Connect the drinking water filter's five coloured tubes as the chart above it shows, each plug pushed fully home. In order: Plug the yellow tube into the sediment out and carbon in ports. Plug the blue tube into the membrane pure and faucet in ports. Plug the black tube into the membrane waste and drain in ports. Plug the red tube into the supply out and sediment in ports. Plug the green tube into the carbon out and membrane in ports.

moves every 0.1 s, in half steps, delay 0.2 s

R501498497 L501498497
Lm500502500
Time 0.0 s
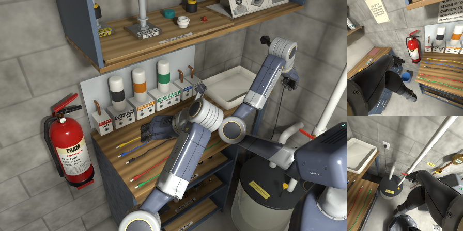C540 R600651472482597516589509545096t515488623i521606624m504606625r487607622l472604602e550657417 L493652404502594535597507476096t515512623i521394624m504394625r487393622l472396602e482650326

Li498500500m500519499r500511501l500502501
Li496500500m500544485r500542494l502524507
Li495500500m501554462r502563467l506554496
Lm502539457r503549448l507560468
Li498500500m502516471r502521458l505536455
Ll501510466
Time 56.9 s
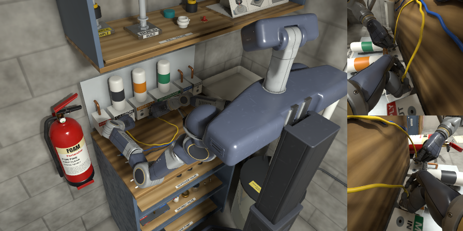C540 R473745539459568561417500444006t518532606i518562607m506544569r490541561l478540555e587705497 L435745512459568560417500444007t517469606i518438608m506457569r490458562l478460555e478706406

Rm500500502r500498503l501499504 Lm500500502r500500502l501501503
Rm500500502r500500502 L504498498m500500502l500500502
Rr500500501l500500501 Ll500500501
Lr500501501
hold
Rt500505500i500495500 Lt500495500i501505500r500501501
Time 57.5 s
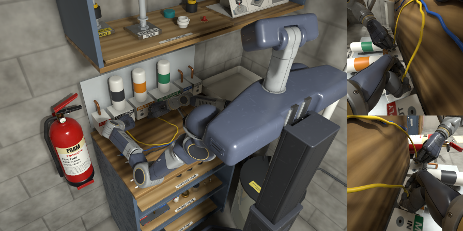C540 R473744539459568561417500444006t517532606i518562607m507544574r490540566l479539560e587705497 L436744512459568560417500443006t517468606i518438608m507457574r490459565l479461559e478706406

L503494497
R504496498i500495500 Li500506500
Rt500497500 Lt500503500
Rt501504497i501494497m500500499r500500499l500500499 Lt500496497i501506496m500500499r500500499l500500499
Rt502512492i503489492m500500497r500500497l501500497 Lt502488492i503512491m500500497r500500497l500500497
Rt503519488i504483488 Lt502480488i504517487l501500497
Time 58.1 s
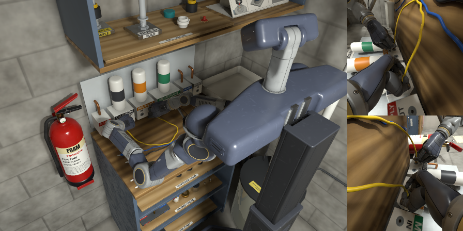C540 R473744539459568561417500444002t517534607i518557608m507544574r490540566l478539559e587705497 L436744511459568560417500444002t518467607i518444609m507457574r490460566l479461559e478706406

Rm500500497r500500497l501501497 Lt502480488i504518488m500500497r500500497
R502498499t502519488i502482488m500500497r500500497 L502496499i504518488m500500497r500500497l501499498
R499498503m500500497l500500498 L499496503t501480487m500500497l501500498
R497496508t503520487i504482488m500500497r500500497l500500498 L496496506i504519487m500500497r500500497l500500498
R493496514m500500497l500500498 L492496512m500500497l500500498
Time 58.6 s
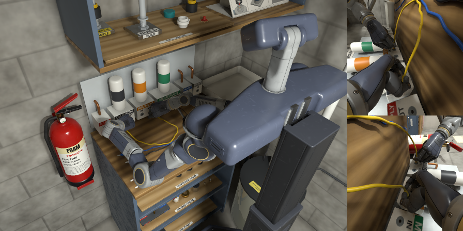C540 R473744538459568561417500444001t518534607i518557607m507544569r490540561l479540556e587704497 L436744512459569560417500444000t519465607i519444608m507456570r490460561l479460555e478706406

R488496518t502521486m500500497r500501497l500501498 L487496516m500500497r500499497l500500498
R487494521 L489488520t501484491i503513492m500500497l500499498
R488494523i504483490m500501497l500501498 L486486523m500500497r500499498
R489496524r500501499 L482486525m500499498r500499499l500499499
R490498522 L481486528l500499499
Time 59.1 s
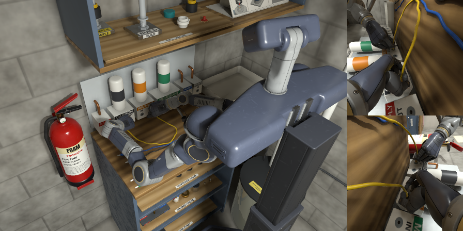C540 R472744540459568561417500444002t521533607i519556606m507544565r490541558l479541553e584702498 L435745512460569560417500444000t519460604i520451604m507456565r490459558l479460552e477704409

Lm500499499r499499499
R495498518r499501499l500501499 L482486523r499499499
R501500508 L489486516r500499499
R506500504 L493486509r500498499
hold
